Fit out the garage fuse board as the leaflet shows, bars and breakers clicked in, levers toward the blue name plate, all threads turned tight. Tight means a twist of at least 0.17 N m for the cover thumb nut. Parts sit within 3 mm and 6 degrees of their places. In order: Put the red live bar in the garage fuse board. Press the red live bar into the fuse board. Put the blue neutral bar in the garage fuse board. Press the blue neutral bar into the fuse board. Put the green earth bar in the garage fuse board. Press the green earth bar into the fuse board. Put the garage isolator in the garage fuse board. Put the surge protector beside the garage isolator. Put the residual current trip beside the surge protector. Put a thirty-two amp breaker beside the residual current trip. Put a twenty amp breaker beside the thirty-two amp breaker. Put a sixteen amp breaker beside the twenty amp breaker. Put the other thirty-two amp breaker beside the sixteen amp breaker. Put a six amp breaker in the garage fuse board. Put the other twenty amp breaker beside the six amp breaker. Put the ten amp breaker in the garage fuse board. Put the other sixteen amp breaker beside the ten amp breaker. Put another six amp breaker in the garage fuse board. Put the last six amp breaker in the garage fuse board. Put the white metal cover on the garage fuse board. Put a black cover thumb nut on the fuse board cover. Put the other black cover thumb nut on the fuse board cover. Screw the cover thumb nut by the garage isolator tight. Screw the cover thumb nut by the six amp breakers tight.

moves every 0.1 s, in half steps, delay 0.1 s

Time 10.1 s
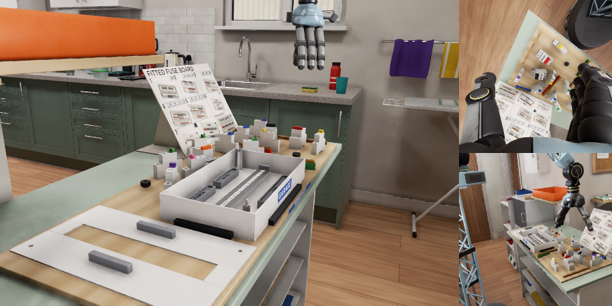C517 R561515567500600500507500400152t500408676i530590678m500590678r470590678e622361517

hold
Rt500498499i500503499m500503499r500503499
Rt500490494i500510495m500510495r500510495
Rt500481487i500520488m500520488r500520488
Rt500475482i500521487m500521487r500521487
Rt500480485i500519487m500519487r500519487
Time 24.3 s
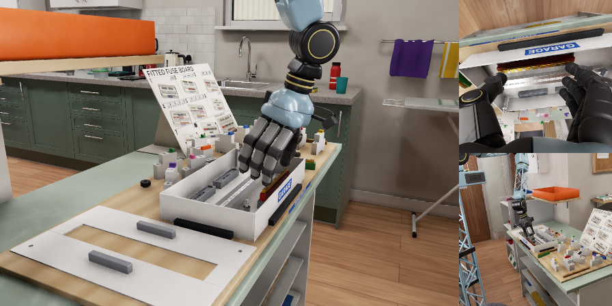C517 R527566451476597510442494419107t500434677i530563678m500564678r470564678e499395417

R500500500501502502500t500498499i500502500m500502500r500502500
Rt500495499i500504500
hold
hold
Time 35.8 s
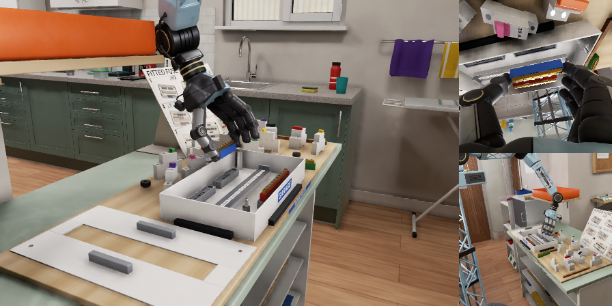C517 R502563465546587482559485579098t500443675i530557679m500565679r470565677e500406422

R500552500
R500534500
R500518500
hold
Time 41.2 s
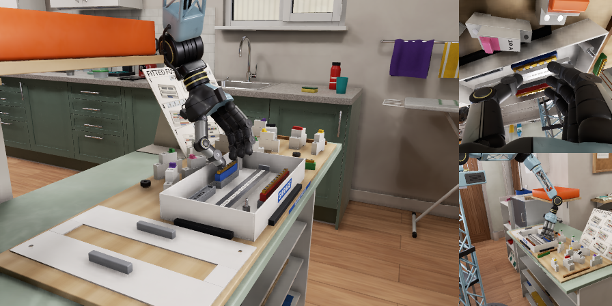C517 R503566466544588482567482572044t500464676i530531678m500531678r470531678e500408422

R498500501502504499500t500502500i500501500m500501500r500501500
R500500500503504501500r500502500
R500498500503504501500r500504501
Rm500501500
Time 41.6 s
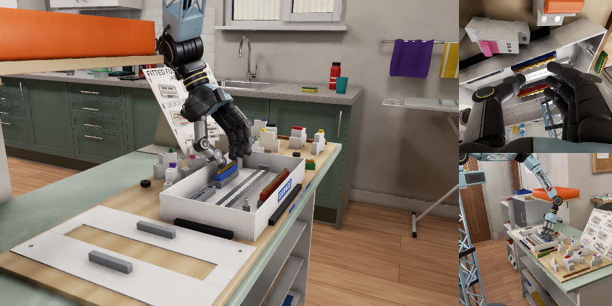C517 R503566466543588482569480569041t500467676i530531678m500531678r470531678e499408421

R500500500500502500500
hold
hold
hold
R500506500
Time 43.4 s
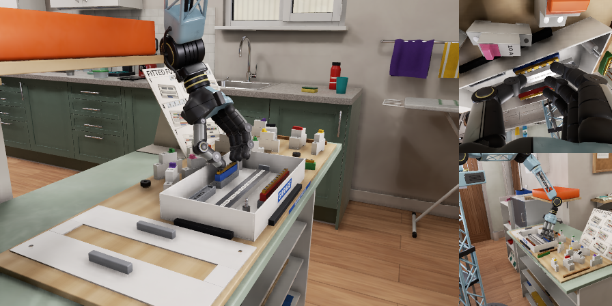C517 R502568466542589482571481568034t500472673i530535676m500529677r470528678e499409421

R502484503t500462503i500523502m500531501r500531501e500486507
R498474501t500460500i500522499m500523498r500523498
R501470497t500473498m500511498r500512498
R502456499502504499500t500491499m500505499
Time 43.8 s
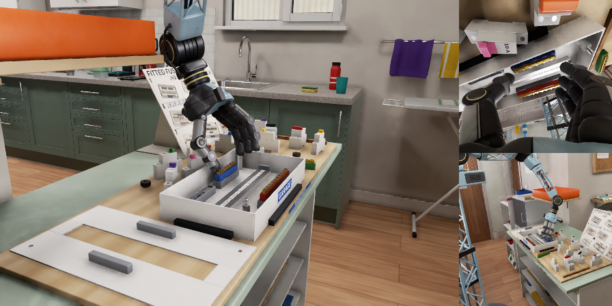C517 R503564467543588481570480568104t500435676i530561678m500562678r470562679e500405422

R504440502504508500500t500501500i500502500r500502500
R509438506511518498500
R515448509517530497500
R522470512525544494500
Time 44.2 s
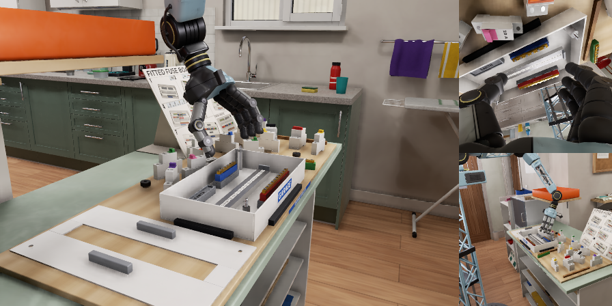C517 R504553467542589482576477561109t500432676i530565678m500565678r470565678e500395418

R526488519530558495500
R532502520535568495500
R536506524536572494500
R536508524537574496500
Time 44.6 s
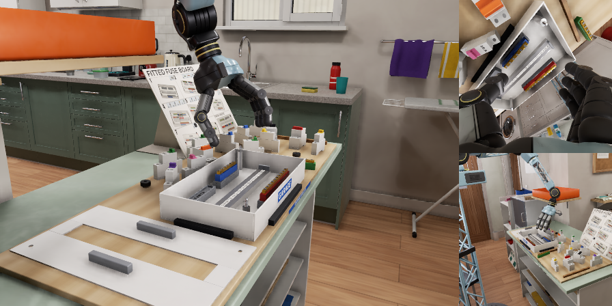C517 R509551471538591485592465518109t500433676i530565678m500565678r470565678e499395413

R535506523536576497500
R535506523537578498500
R537506522534578498500
R537506522532578499500e499508491
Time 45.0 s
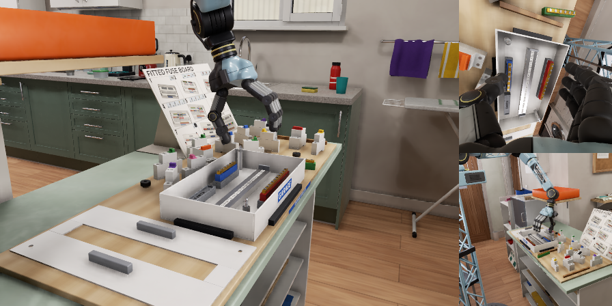C517 R516552476533594489585466460109t500433676i530565678m500565678r470565678e498398409

R535506523532578501500
R535506523532578501500
R537506522530578503500
R536508520528580504500
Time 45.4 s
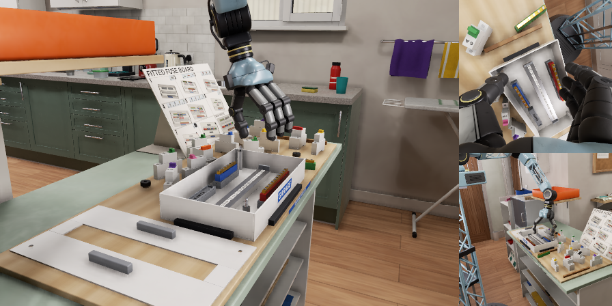C517 R523553480528596493550480415109t500433676i530565678m500565678r470565678e498400409

R535508523526580505500
R534506524526580505500
R534506524525580506500
R533506522523580507500
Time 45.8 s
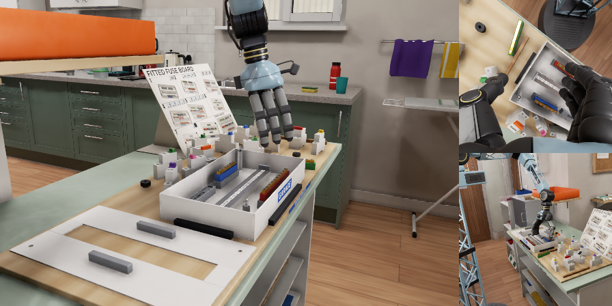C517 R530555485522598498496499400109t500433676i530565678m500565678r470565678e498402410

R535508523521582508500
R534508524522582510500
R534508524521582511500
R531506523519580512500
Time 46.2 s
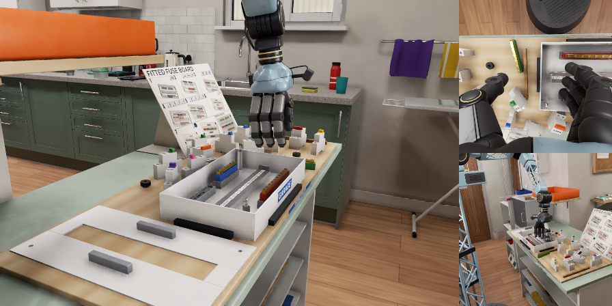C517 R537556490516599502441511420109t500433676i530565678m500565678r470565678e499402416

R533506527517580513500
R533506527516582514500
R535504525516582514500
R533504527514580515500
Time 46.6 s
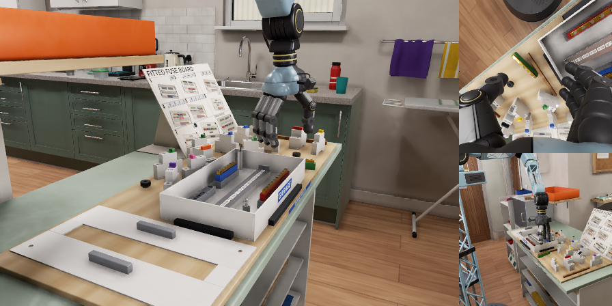C517 R543558495510599507406512466109t500433676i530565678m500565678r470565678e501399427

R534504524512576516500e513494551
R531506523511570514500
R529508520508564514500
R522514517507554512500
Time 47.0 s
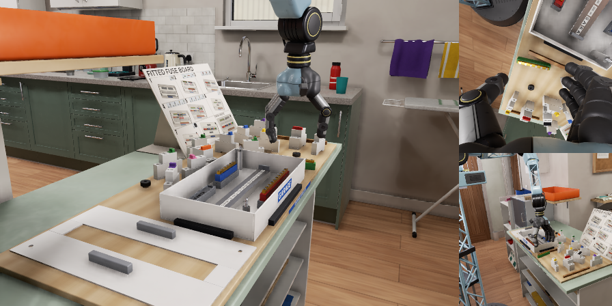C517 R549559500505599512402503519109t500433676i530565678m500565678r470565678e504398437

R521526515505544511500
R514538510503532508500
R509546506503520505500e504544518
R504544502501510502500
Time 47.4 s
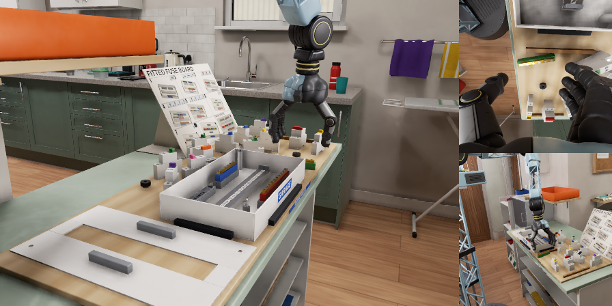C517 R553565503502599514412495546109t500433676i530565678m500565678r470565678e506402445

R502534499
R501518502e498522497
Re495516489
hold
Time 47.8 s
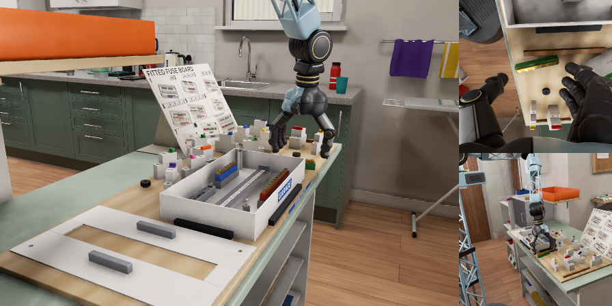C517 R553571503502599514413495549109t500433676i530565678m500565678r470565678e506407445

hold
hold
hold
R499510498
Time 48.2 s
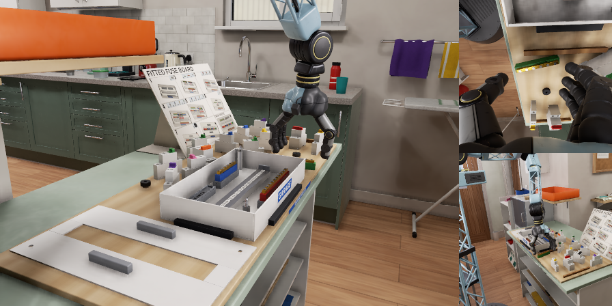C517 R553571503502599514413495549109t500433676i530565678m500565678r470565678e506407445

R499520498501500502500
R500532500
R498536501
R498530501
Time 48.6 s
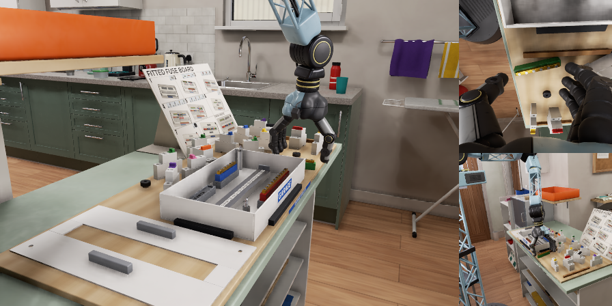C517 R553575503501599514413494549109t500433676i530565678m500565678r470565678e506413445

R498520501
hold
hold
hold
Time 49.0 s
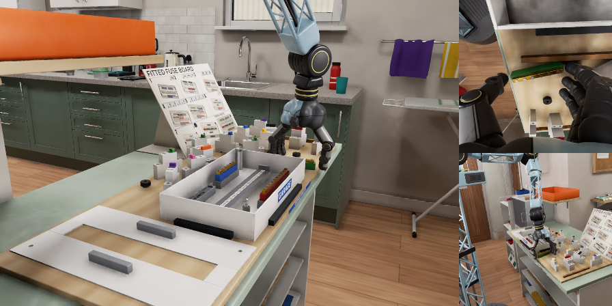C517 R553579503501599514413494549109t500433676i530565678m500565678r470565678e506415445

hold
Rt500508500i500486500
hold
Rt500507500
Rt500504500i500492500
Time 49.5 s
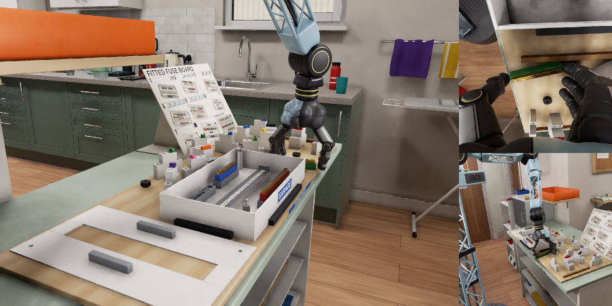C517 R553579503501599514413494549104t500438676i530555678m500565678r470565678e506415445

Rt500509500i500489499
Rt500514499i500486499
Rt500518498i500485499
Rt500520498i500483499
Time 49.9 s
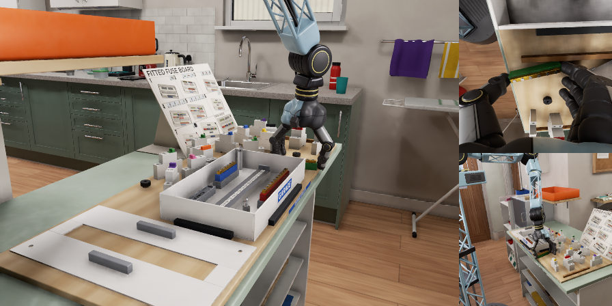C517 R553579503501599514413494549101t500441675i530555678m500565678r470565678e506415445

Rt500521498i500483499
Rt500521499i500483499
hold
hold
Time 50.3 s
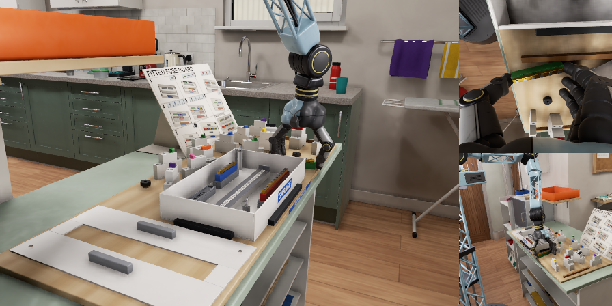C517 R553579503501599514413494549096t500446675i530559678m500565678r470565678e506415445

R500488500
R502472499
R502446499
R498424497
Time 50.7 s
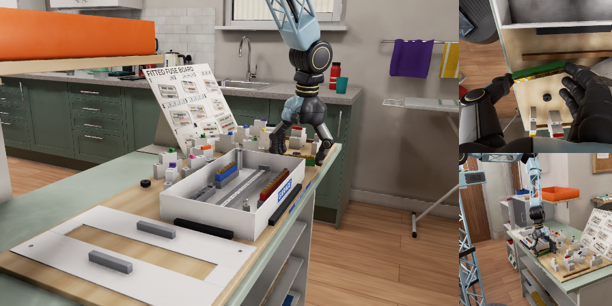C517 R553573503501599515413494548095t500447675i530560678m500565678r470565678e506410445

R493406493500504500500e498408485
R489402486500510500500e502396485
R479406473498518501500
R469414465497526502500
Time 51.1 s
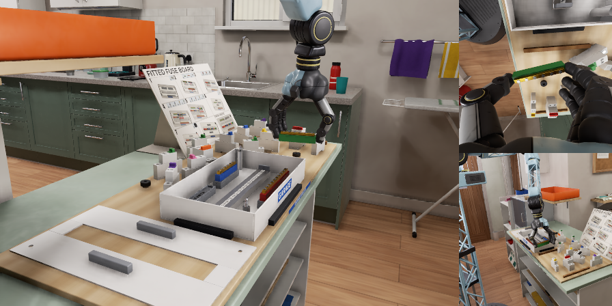C517 R551554500501599515416493554094t500447675i530561678m500565678r470565678e506390442

R455440450497538502500
R442466437497546502500
R425496422497556502500
R419516416497564502500
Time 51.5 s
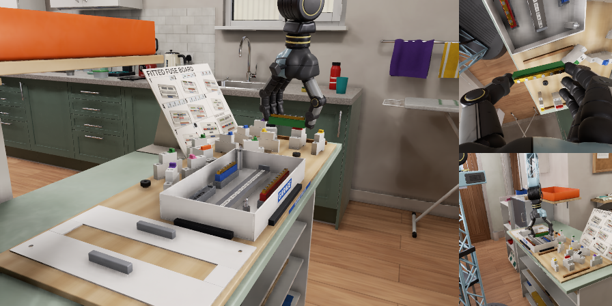C517 R540547488503599513436492577094t500447675i530561678m500565678r470565678e511371443

R414526412497568502500
R415528409496568500500
R414530407497568502500
R417530408497568502500
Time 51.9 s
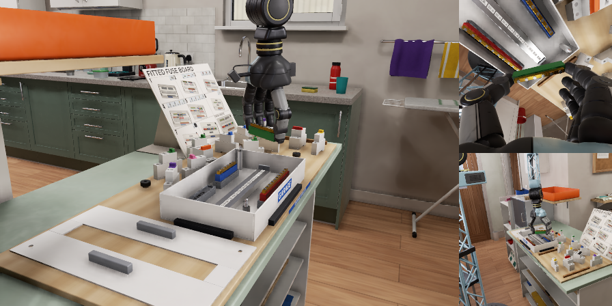C517 R523552471508599508480493598094t500447675i530561678m500565678r470565678e514369448

R416530406497568502500
R418530410497568499500
R423528414497562499500e483534485
R427526421499558498500e482532478
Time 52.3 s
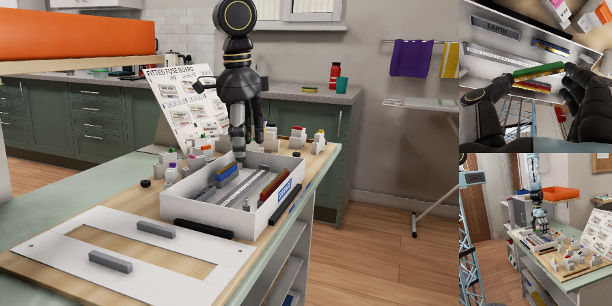C517 R506558452511599503526494596094t500447675i530561678m500565678r470565678e511374445

R435524430500550500500
R442524437500544500500
R454526449500538500500
R462530458500532500500
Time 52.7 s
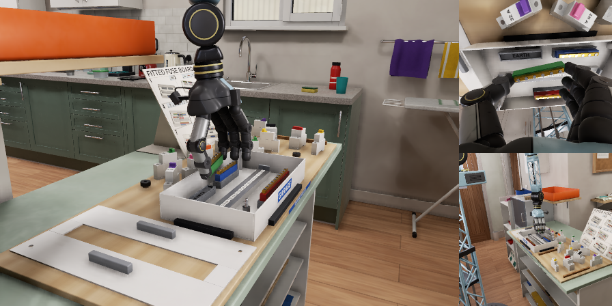C517 R495563439512599500556493583094t500447675i530561678m500565678r470565678e507380439

R473534472500522500500
R481536481500512500500
R490530492
R499522498
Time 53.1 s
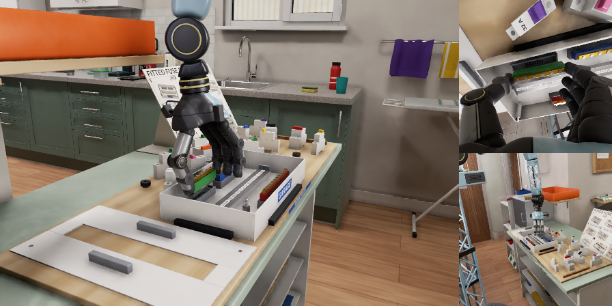C517 R490570435513599498565493576094t500447675i530561678m500565678r470565678e504388435

R499512503
hold
R500500500
hold
hold
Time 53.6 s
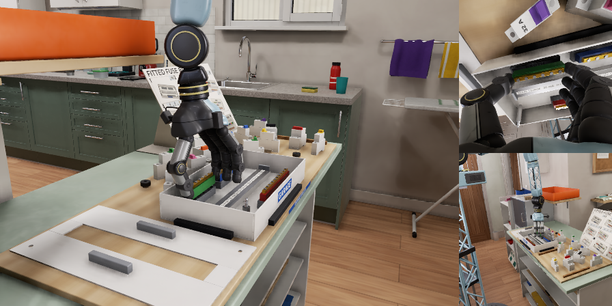C517 R490572435513599498565493576094t500447675i530561678m500565678r470565678e504389436

R500500500500502500500
R500500500
hold
hold
R499504498501498502500
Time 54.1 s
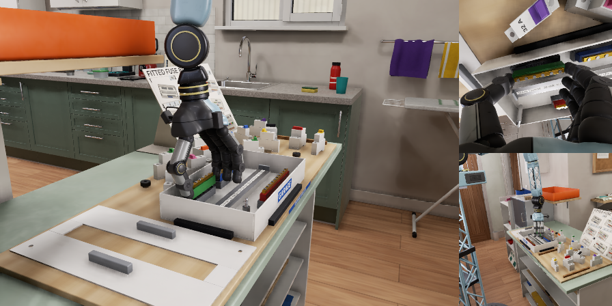C517 R490572435513599498565493575094t500447675i530561678m500565678r470565678e504389436

R496510498
R495514496501498502500
R497512499
R500508500
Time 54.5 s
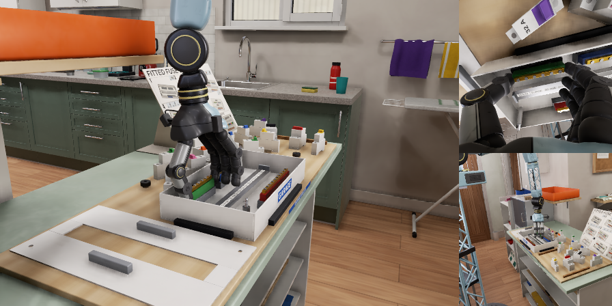C517 R490574435512599499564493576094t500448675i530561678m500565678r470565678e503391434

hold
hold
hold
hold
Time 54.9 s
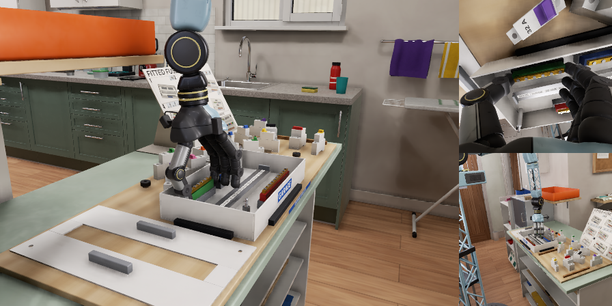C517 R490575435511599499564493576094t500447675i530560678m500565678r470565678e503392434

R499502498500498500500
R499502498500496500500
R499500498
hold
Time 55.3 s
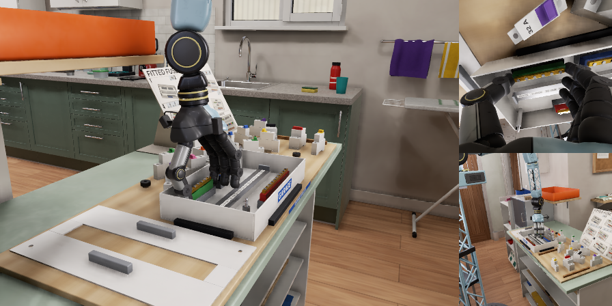C517 R489575435511599499563494577094t500448675i530561678m500565678r470565678e503392434

hold
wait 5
R500502500t500497500i500489500
Rt500501500i500500501
Rt500501500i500501500r500501500
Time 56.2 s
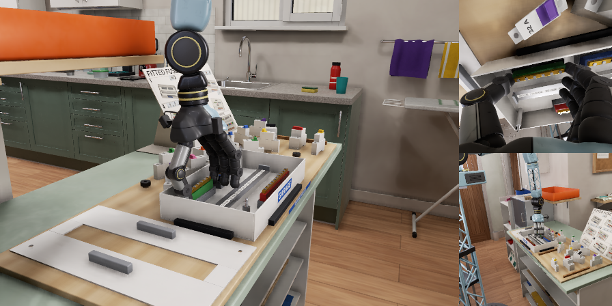C517 R489575434511599499563494577096t500446675i530561678m500565678r470565678e503392434

Rt500501500i500501500m500501500
Rt500499500m500502500r500502500
Ri500501500m500503500r500502500
Rt500494500i500504500m500506500r500506500
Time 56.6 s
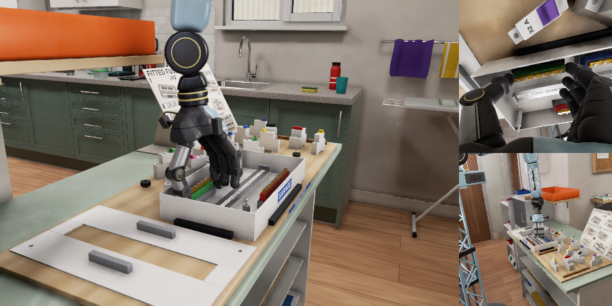C517 R489575434511599499563494577098t500445675i530564678m500566678r470567678e503392434

Rt500489500i500505500m500504500r500505500
Rt500488500i500503500m500502500r500502500
Rt500492501i500500499m500499500
Ri500498500m500498500r500498500
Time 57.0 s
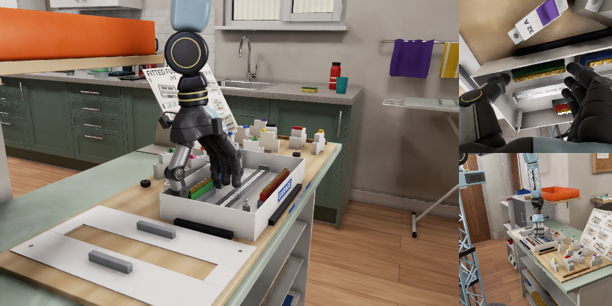C517 R489575434511599499563494577112t500435676i530567678m500570678r470571678e503392434

Rt500499500i500498500m500497500r500497500
Ri500498500m500497500
R500498500t500499500m500499500r500499500
R500486500t500503500i500495500m500496500r500497500
R500470500t500506500i500492500m500493500r500494500
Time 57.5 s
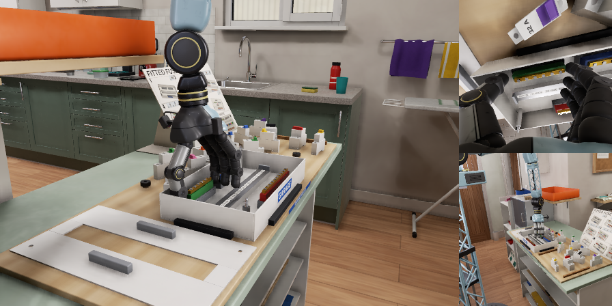C517 R489574434511599499563494577110t500434676i530564678m500567678r470568678e503391434

R500462500t500510500i500490500m500490500r500491500
R502466499i500501500m500489500r500489500
R500476500499502498500t500506500m500489500r500489500e507480512
R500486500499504498500t500505500i500504500m500489500r500489500e507488515
